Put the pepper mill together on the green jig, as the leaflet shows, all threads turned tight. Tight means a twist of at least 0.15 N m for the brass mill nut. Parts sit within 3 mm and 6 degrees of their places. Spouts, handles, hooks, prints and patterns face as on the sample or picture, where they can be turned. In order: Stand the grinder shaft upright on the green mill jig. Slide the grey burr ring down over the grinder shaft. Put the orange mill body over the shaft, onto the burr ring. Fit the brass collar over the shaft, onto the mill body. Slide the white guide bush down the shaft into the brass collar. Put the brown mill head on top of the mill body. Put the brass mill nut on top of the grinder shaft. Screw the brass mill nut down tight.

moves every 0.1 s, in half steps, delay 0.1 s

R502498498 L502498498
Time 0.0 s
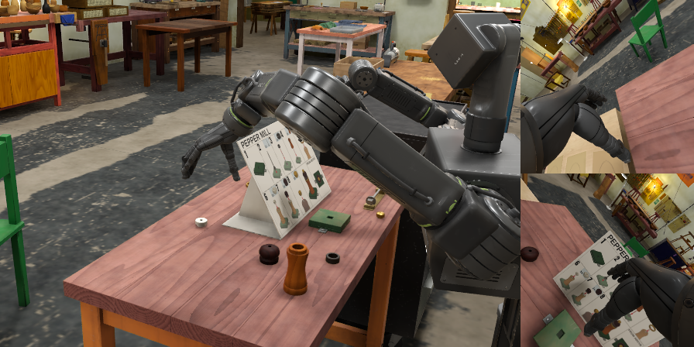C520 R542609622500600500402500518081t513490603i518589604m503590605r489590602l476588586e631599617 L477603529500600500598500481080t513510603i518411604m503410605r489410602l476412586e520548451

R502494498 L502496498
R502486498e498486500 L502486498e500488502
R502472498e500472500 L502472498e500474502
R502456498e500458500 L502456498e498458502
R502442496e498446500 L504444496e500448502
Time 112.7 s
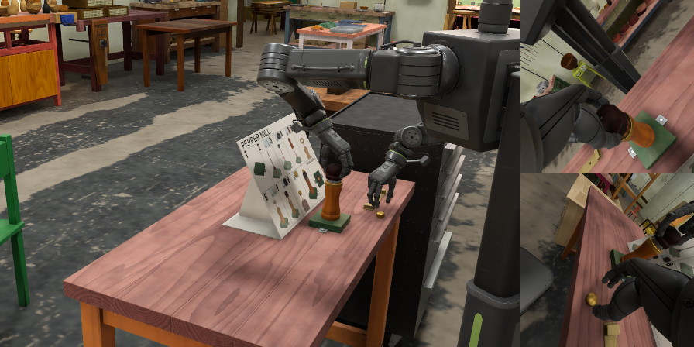C520 R594661642500600500419500442039t512513604i520565606m505565605r492534555l482533550e683599662 L555635628505600502419503558037t511488604i520438605m505438605r492464547l482465543e512556583

L502512498
hold
hold
L500504498
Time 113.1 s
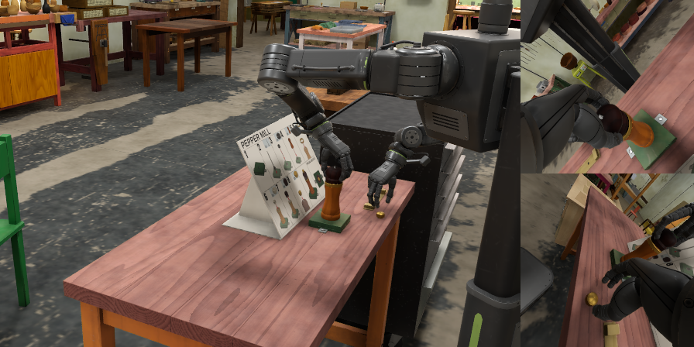C520 R594661642500600500419500442039t512513604i520565606m505565605r492534555l482533550e683599662 L555637628505600502419503558037t512489604i520439605m505438605r492464547l482465543e512557584

hold
L500498498
hold
hold
hold
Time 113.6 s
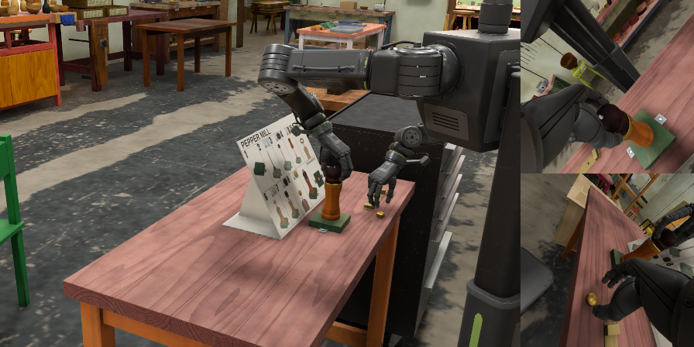C520 R594661642500600500419500442039t512513604i520565606m505565605r492534555l482533550e683599662 L555637628505600502419503558037t512489604i520439605m505438605r492464547l482465543e512557584

L502500498
hold
Lt501486498i499507499m500507498
R502498498500496500500 Lt500495500i500503500m500503500
R500498498500492500500 Lt500501500i500499500m500499500
R500498498500484500500 Lt500501500i500499500
R500498496500476500500 Lt500502500i500498500m500498500
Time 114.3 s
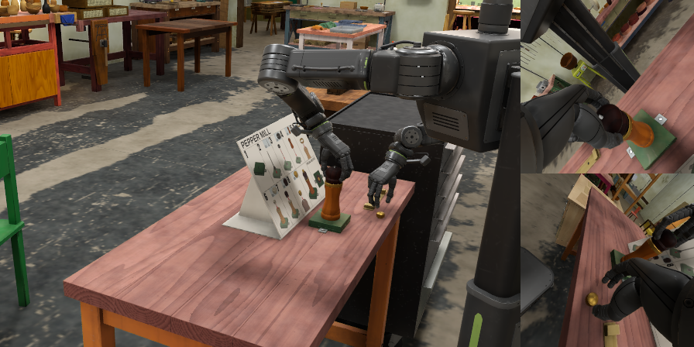C520 R594661642500600500420500440039t512513604i520565606m505565605r492534555l482533550e682599662 L555637628505600502419503558039t512490604i520438606m505438605r492464547l482465543e512557584

R500498496500470500500 L502498498t500502500i500498500m500497500
R500498496500468500500 L502496498t500505500i500494500m500493500r500500501l500500501
R500498496500472500500 L502488498t500510500i500486500m500488500r500501503l501502502
R502498496500480500500 L500474498t500510500i500486500m500487500r500503504l500501502
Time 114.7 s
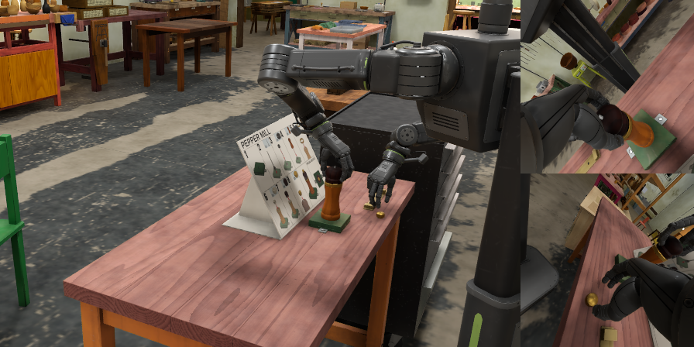C520 R594661641500600500431500428039t512513604i520565606m505565605r492534555l482533550e679598664 L555637628505600502419503558048t512494604i520433606m505432605r492464547l481465543e512557584

R502500498500488500500 L500446498t500505500r500501505l500501504
L498420496500498500500t500497500i500502500m500504500r500501506l500501506
L480424482498488500500i500504500m500505500l501501505e478458460
L458444466496474498500t500495500m500505500e469468439
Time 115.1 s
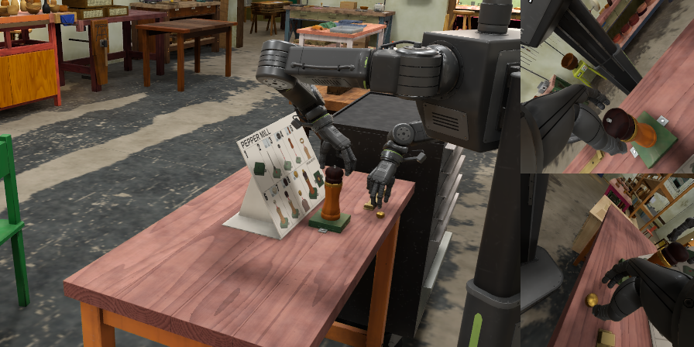C520 R594661641500600500436500423039t512513604i520565606m505565605r492534555l482533550e678598664 L555630628505600502419503558065t512500604i520422606m505423605r492466553l482467547e511554582

L438478450494462497500t500495500i500503500m500503500e465486419
R500498496 L427506441494456497500t500495500i500504500m500502500e466500411
L421522438494452497500t500498500i500499500e472510406
L419528436492452497500t501493500i500502500m500504499r500500499l500500499e476510406
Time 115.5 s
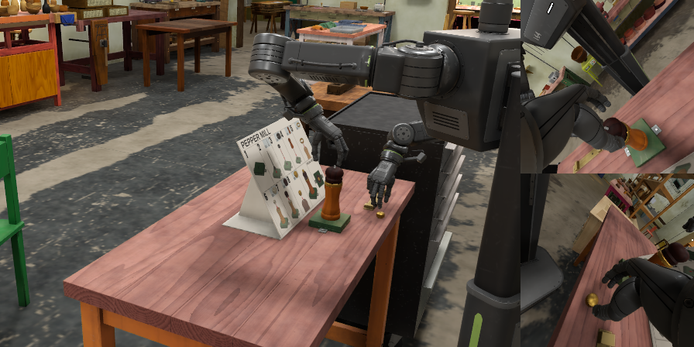C520 R594661641500600500436500423039t512513604i520565606m505565605r492534555l482533550e678598664 L547624622506600501410505543053t512494605i520427606m505429605r492467555l482467550e506550570

L421530436492452497500t500499500i500500499m500501500r500499500l500500499
L421532436492452497500t500493500i500504500m500503500r500500499
L421532436494452497500t500502500i500501500m500498500r500500501l500500501
L419532436494452497500t500502500m500498500e497516418
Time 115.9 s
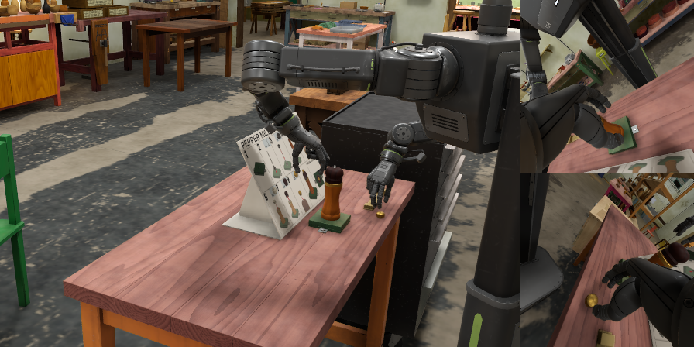C520 R594661641500600500436500423039t512513604i520565606m505565605r492534555l482533550e678598664 L534629612508600499402509517047t513490605i520429605m505431605r492466555l482467549e502552555

L423530438494454497500e500510428
L429526443492458497500e502506443
L447522453494466499500
L462514468496476500500
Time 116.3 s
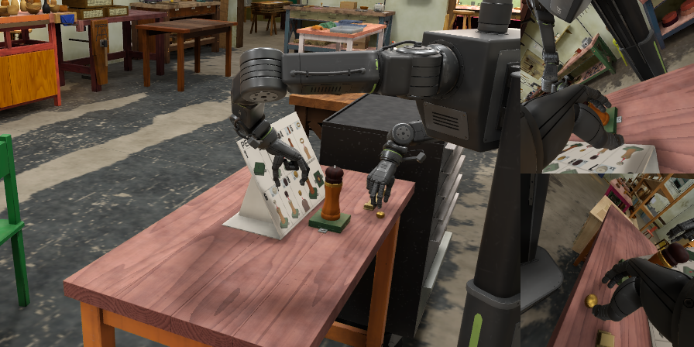C520 R593661641500600500436500423039t512513604i520565606m505565605r492534555l482533550e677598664 L521634602511599497401511491049t512492605i520430605m505429605r492466556l482467551e502554542

L480508482498486500500
hold
hold
hold
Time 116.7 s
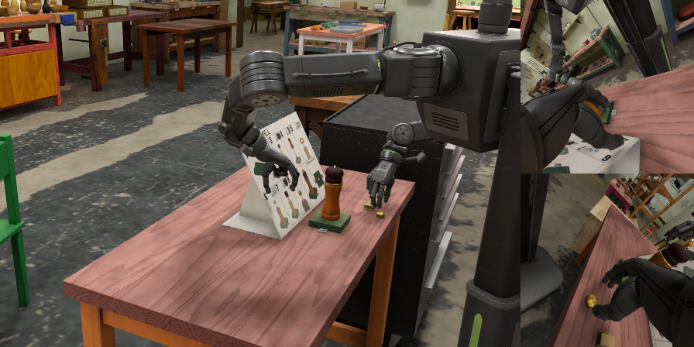C520 R593661641500600500436500423039t512513604i520565606m505565605r492534555l482533550e678598664 L516636598512599497403511480049t512492605i520430605m505429605r492466556l482467551e502555538

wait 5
R502510500
R502520500502500502500 L504498500
R502536500
R504546500t500503500i500496500m500497500
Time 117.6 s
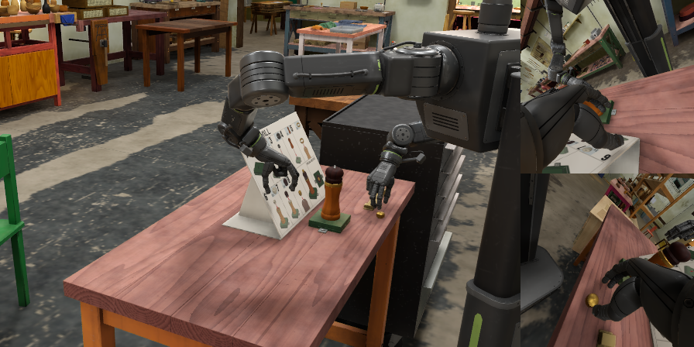C520 R593663641500600500436500423039t512513604i520565606m505565605r492534555l482533550e677599663 L516636598512599497403511480049t512492605i520430605m505429605r492466556l482467551e502555538

R504546500t500505500i500494500m500495500 L502498500
R502536500t500505500i500494500m500495500
R502522500t500505500i500494500m500495500
Rt500504500i500494500m500495500
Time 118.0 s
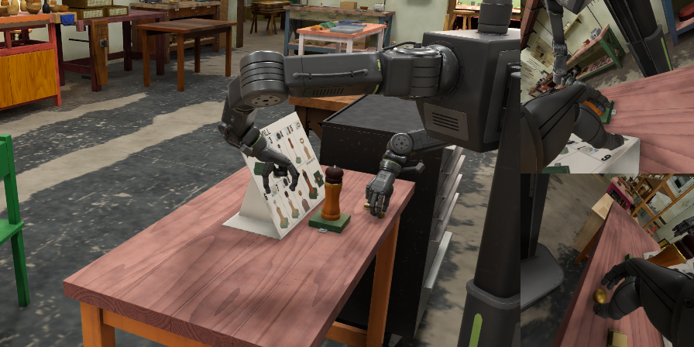C520 R593669641500600500436500423030t513518604i520559606m505561605r492534555l482533550e676601662 L516636598512599497403511480049t512492605i520430605m505429605r492466556l482467551e502555538

Rt500504500i500494500m500495500
Rt500504500i500494500m500495500
Rt500504500i500493500m500495500
Rt500499500i499498499m500495500
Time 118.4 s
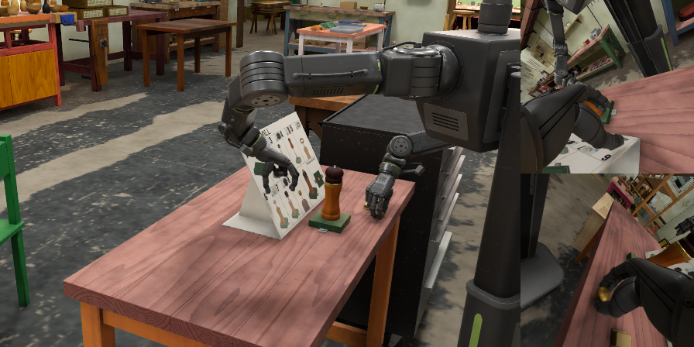C520 R593670641500600501436500423020t512521605i521553606m505554605r492534555l482533550e676601661 L516636598512599497403511480049t512492605i520430605m505429605r492466556l482467551e502555538

Rm500494500
Rt501505499i499495499m500499499
Rt501512498i499493499m500498499r500500499l500500499
Rt501515497i499492499m500498498r500500497l501500498
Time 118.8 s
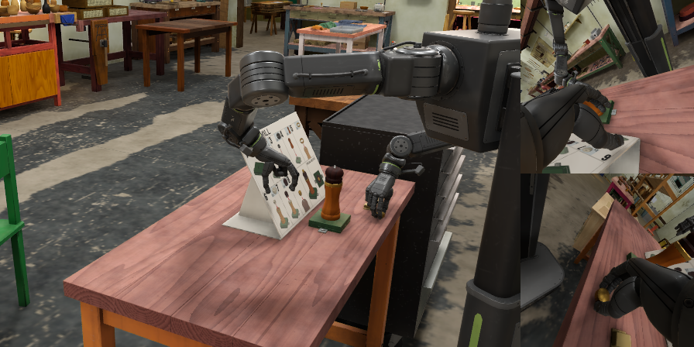C520 R593670641500600501436500423020t513519605i520552605m505551606r492534555l482533550e676601662 L516636598512599497403511480049t512492605i520430605m505429605r492466556l482467551e502555538

Rm500496498
Ri499492498m500495498l501500498
R502494500i499491497r500500498l500500498
R502482500t501513497r500500498l500500498
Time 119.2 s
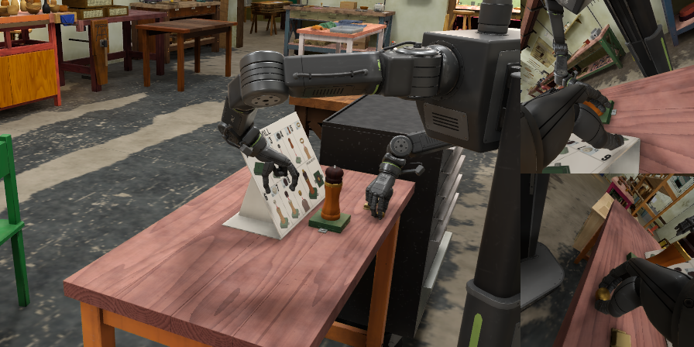C520 R594670641500600501436500423017t512522605i521551606m505552605r492534553l483533548e676601662 L516636598512599497403511480049t512492605i520430605m505429605r492466556l482467551e502555538

R502456498500498500500r500500498l500500498
R500426498500496500500t502514496r499500498l500500498
R496398496500494500500r499500498
R491376495500490500500t503515496m500494497r500500498l500501498
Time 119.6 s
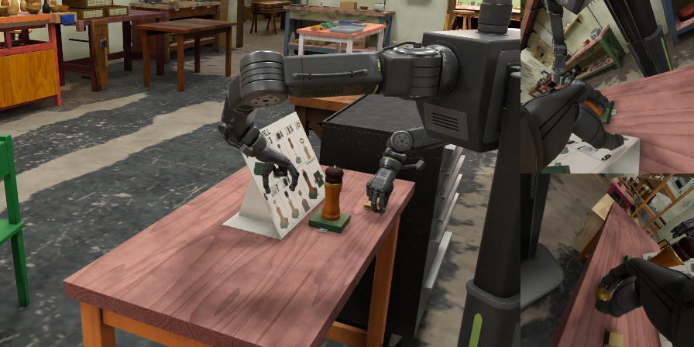C520 R593665641500600501437500423017t511521605i521550606m505552605r492533550l482533546e677600663 L516636598512599497403511480049t512492605i520430605m505429605r492466556l482467551e502555538

R489364493498486500500t503517496i497491497m500493497r500501498
R487358493498484500500t503517495e478448539
R485356494498482500500i497490496l500501499
R485356494500482500500t502517495r500501499
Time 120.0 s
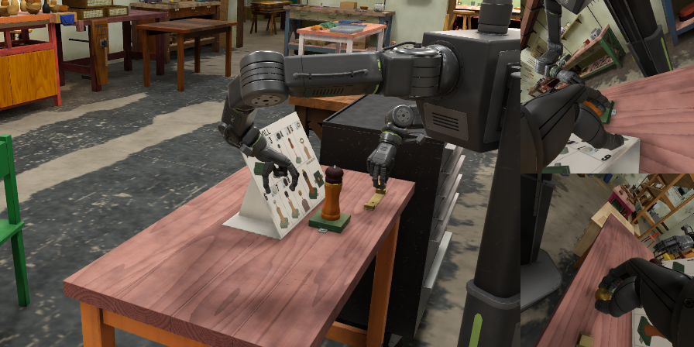C520 R591644641499600500442500419017t512522605i521551606m506552605r492534548l482534544e676593668 L516636598512599497403511480049t512492605i520430605m505429605r492466556l482467551e502555538

R485356492500482500500e460426543
R487356491500482500500e457400549
R487356491500482500500e455380549
R487356491498482498500e456370543
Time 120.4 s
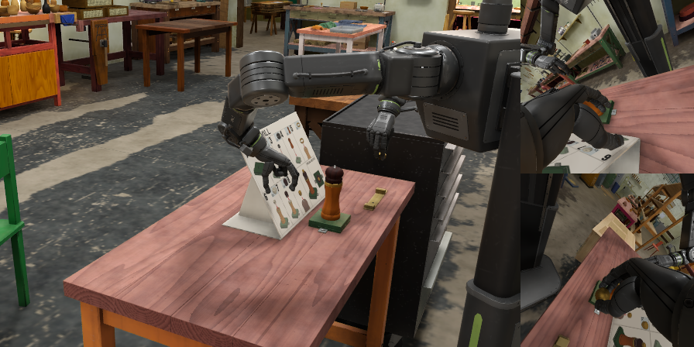C520 R589621640499600501450500413017t512522605i520551606m506552605r492535547l482535543e671581675 L516636598512599497403511480049t512492605i520430605m505429605r492466556l482467551e502555538

R479360490498482498500e451378531
R462368484498482498500e434380519
R439402476498480500500e412404505
R414452465500480500500e390442492
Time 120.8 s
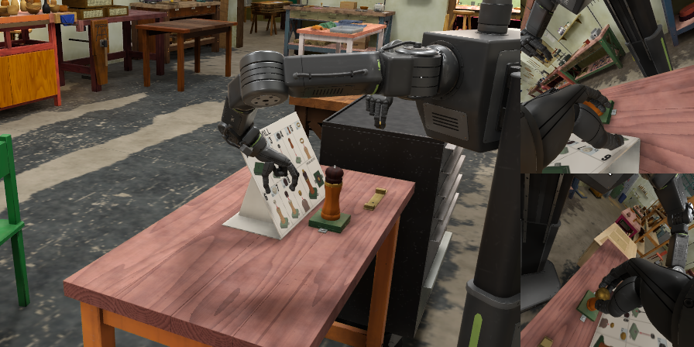C520 R585599638500600500459500409017t512522605i520551606m506552605r492535547l482535543e663562681 L516636598512599497403511480049t512492605i520430605m505429605r492466556l482467551e502555538

R406514464500480500500i498490497r499501499l500501500e385486480
R418568467500482500500
R435606473500482502500
R447624478500482502500
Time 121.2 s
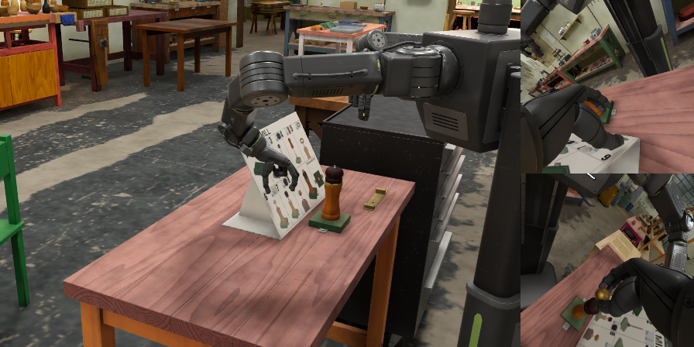C520 R571597633501600500470500405017t512522605i520551606m506552605r491536547l482535543e646556679 L516636598512599497403511480049t512492605i520430605m505429605r492466556l482467551e502555538

R449624479500484502500
R443612476500484502500
R443590476500486502500e433546455
R451564479
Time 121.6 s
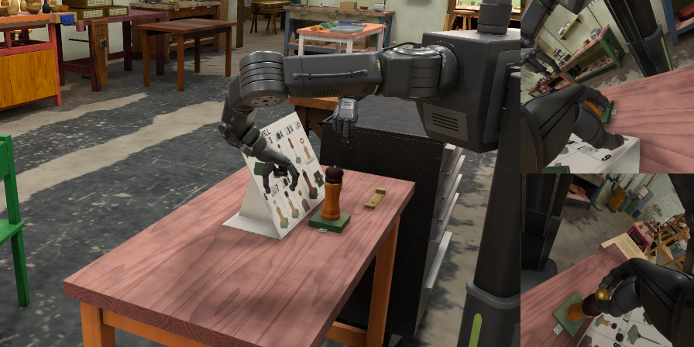C520 R562615630501600499479499402017t512522605i520551606m506552605r491536547l481535543e634566674 L516636598512599497403511480049t512492605i520430605m505429605r492466556l482467551e502555538

R468540485502494502500
hold
hold
hold
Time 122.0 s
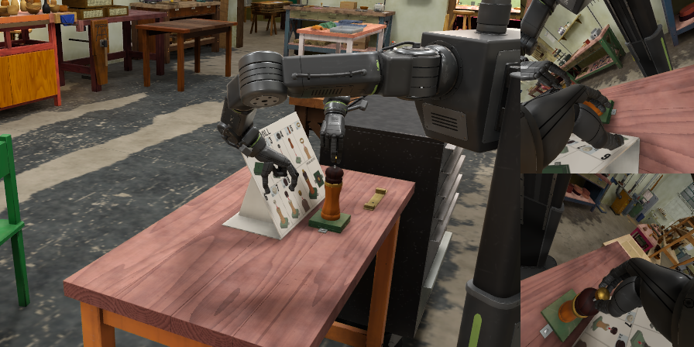C520 R555624627501600500484500401017t512522605i520551606m506552605r491536547l481535543e627570668 L516636598512599497403511480049t512492605i520430605m505429605r492466556l482467551e502555538

hold
hold
R502488498
R506476499
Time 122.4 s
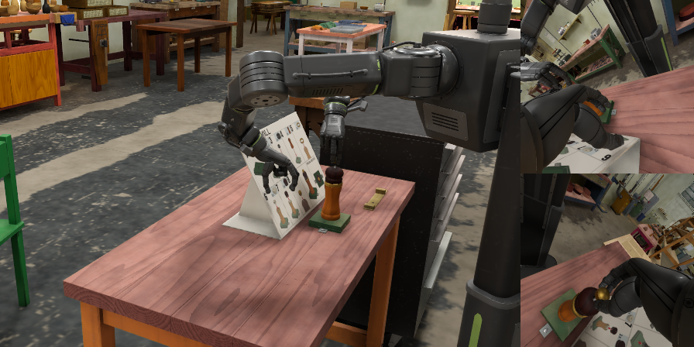C520 R555624627500600500484500401017t512522605i520551606m506552605r491536547l481535543e627570668 L516636598512599497403511480049t512492605i520430605m505429605r492466556l482467551e502555538

R529466509500502502500
R558464520500506500500
R592474530500510500500
R617486540500512500500e614488550
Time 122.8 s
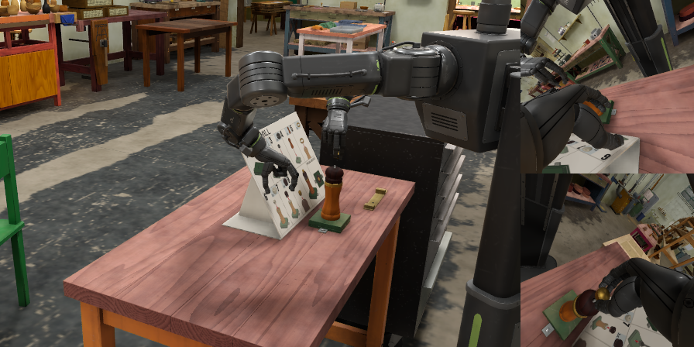C520 R558620628500600500482500402017t512522605i520551606m506552605r491536547l481535543e630569671 L516636598512599497403512480049t512492605i520430605m505429605r492466556l482467551e502555538

R629506542498514500500e630496544
R627528543498514500500e630504532
R606562535498514498500
R583594527500514498500
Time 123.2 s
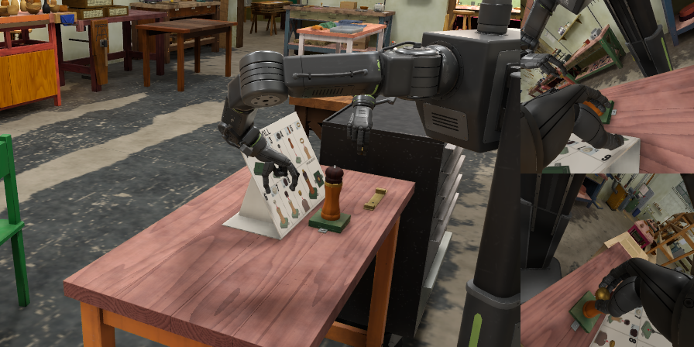C520 R576620635499600500475500403017t512522605i520551606m506552605r491536547l481535543e650568678 L516636598512599497403511480049t512492605i520430605m505429605r492466556l482467551e502555538

R560618520500514498500
R548630513500514498500
R543634511500514500500e532556482
R539634512502514500500
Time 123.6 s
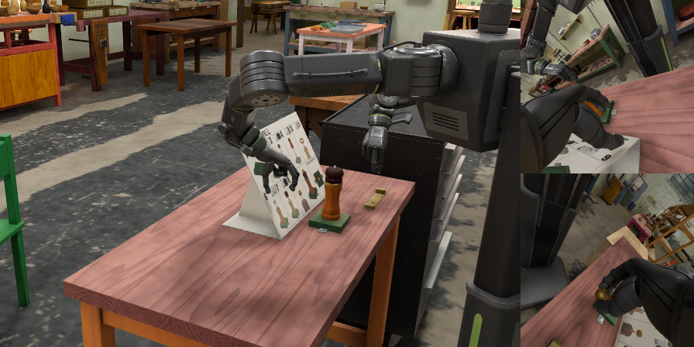C520 R587637639500600499468499405017t512522605i520551606m506552605r491536547l481535543e662575678 L516636598512599497403511480049t512492605i520430605m505429605r492466556l482467551e502555538

R535628508502512500500
R527616505502512500500
R518592502
R510566501500506502500
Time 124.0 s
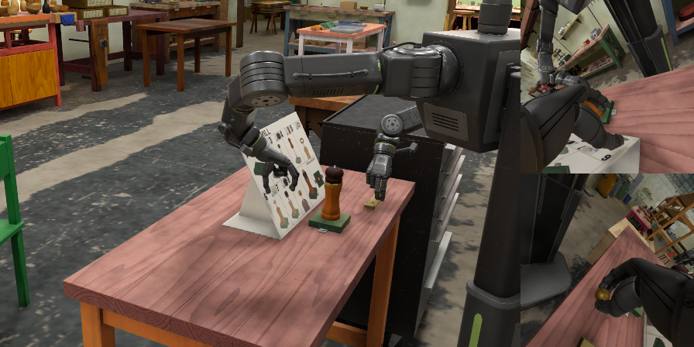C520 R593658641500600500461500408017t512522605i520551606m506552605r491536547l481535543e666584674 L516636598512599497403511480049t512492605i520430605m505429605r492466556l482467551e502555538

hold
R504516500
hold
R502500500502500500500
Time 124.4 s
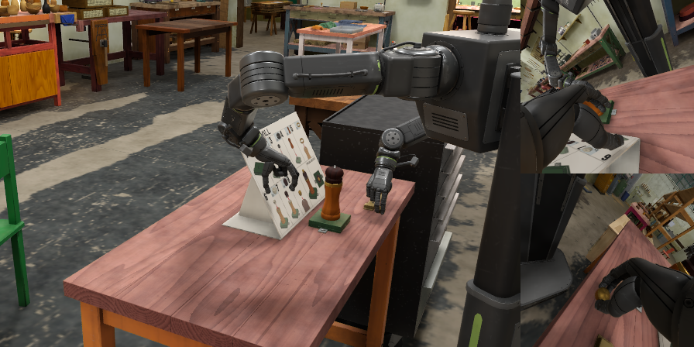C520 R593666641499600499458499409017t512522605i520551606m506552605r491536547l481535543e666588672 L516636598512599497403511480049t512492605i520430605m505429605r492466556l482467551e502555538

R502500500
hold
hold
R502500500
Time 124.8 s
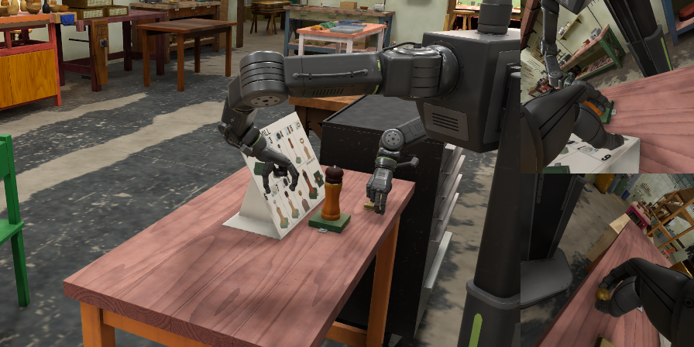C520 R593666641500600500458500409017t512522605i520551606m506552605r491536547l481535543e666588672 L516636598512599497403511480049t512492605i520430605m505429605r492466556l482467551e502555538

R502506500
R502510500
R502512500
R502514500
R502514498
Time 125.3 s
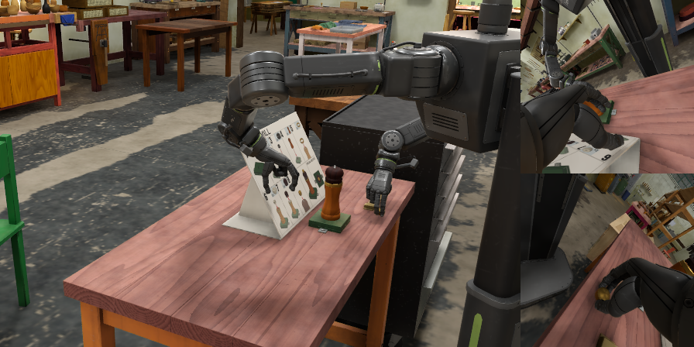C520 R593668641500600500458500409017t512522605i520551606m506552605r491536547l481535543e665590671 L516636598512599497403511480049t512492605i520430605m505429605r492466556l482467551e502555538

R502514498
R502510500
hold
Rt501517495i499491497m499494498
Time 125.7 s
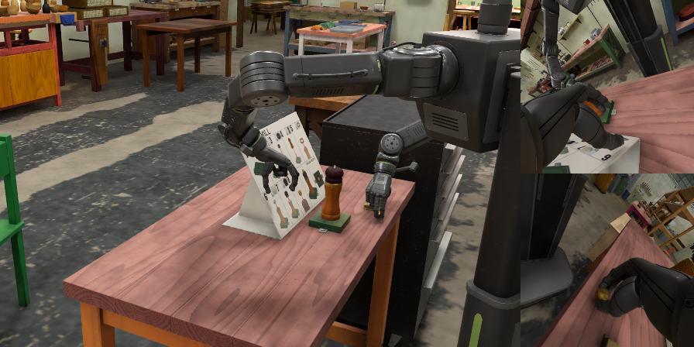C520 R593670641500600500459500409017t512522605i520551606m506552605r491536547l481535543e665591671 L516636598512599497403511480049t512492605i520430605m505429605r492466556l482467551e502555538

hold
hold
Rt501511497i499494498m500496498
Rt501502500i499499500m500499500
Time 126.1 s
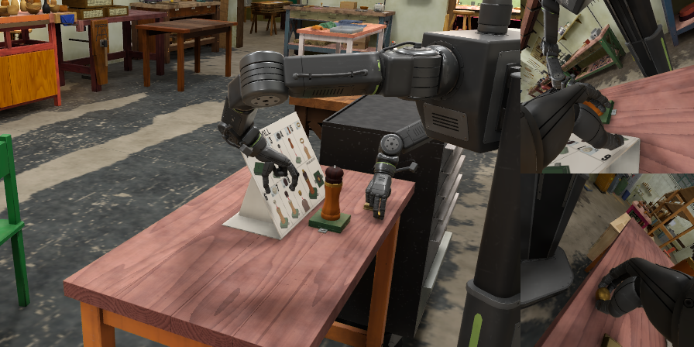C520 R593670641500600500458500409016t511522604i521551606m505552606r491536547l481535543e665591671 L516636598512599497403511480049t512492605i520430605m505429605r492466556l482467551e502555538

Rt501499500i499501500m500501500
Rt501498500i499502500m500501500
Rt500498500i500502500m500502500
Rt500498500i500503500m500503500
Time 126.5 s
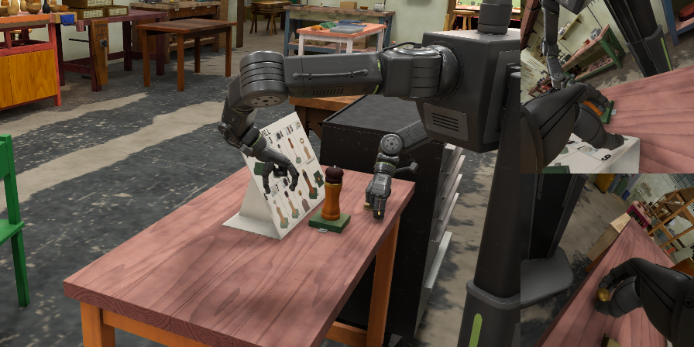C520 R593670641500600500458500409020t512520605i521552606m505553606r491536547l481535543e665591671 L516636598512599497403511480049t512492605i520430605m505429605r492466556l482467551e502555538

Rt500495500i500508500m500507500r500500501l500500501
Rt500491500i499513499m500511500r500498505l501498504
Rt501494500i499510499r500499504l500499503
Rt501498499r501498504l501498504
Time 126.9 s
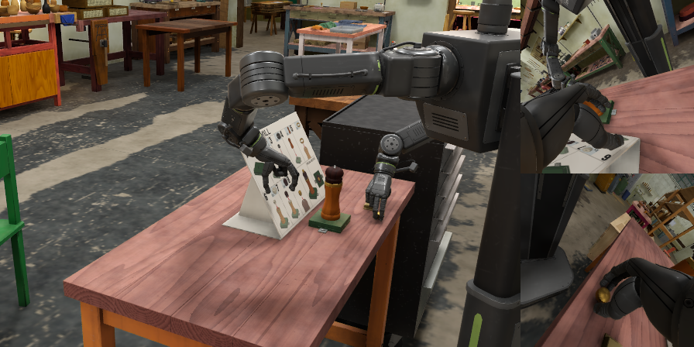C520 R593670641500600500458500409032t512515605i521560606m505560606r491535548l481535544e665591671 L516636598512599497403511480049t512492605i520430605m505429605r492466556l482467551e502555538

Rt501501500r500500504l500500502
Rt500501500
R502496500l500500501
R502490500500500498500r500500502l500500501
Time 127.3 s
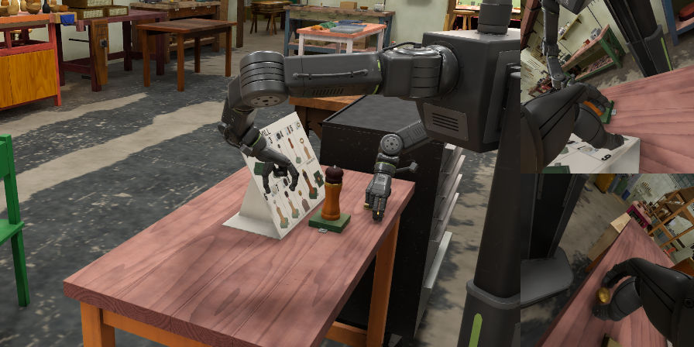C520 R593670641500600500458500409040t513513605i520566605m505565606r491534554l482534548e665591671 L516636598512599497403511480049t512492605i520430605m505429605r492466556l482467551e502555538

R502478500e499484508
R502462500l501500501e503476514
R504450500e508472515
R504454500e507476513
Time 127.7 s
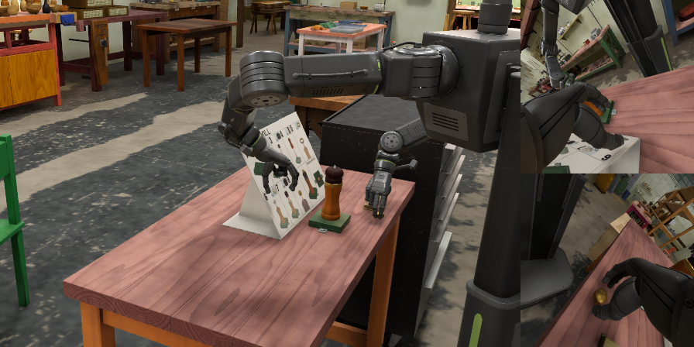C520 R593668641500600500458500409040t513513605i520566605m505565606r491534555l482534549e665589672 L516636598512599497403511480049t512492605i520430605m505429605r492466556l482467551e502555538

R502464500l500499501
R502478500
hold
hold
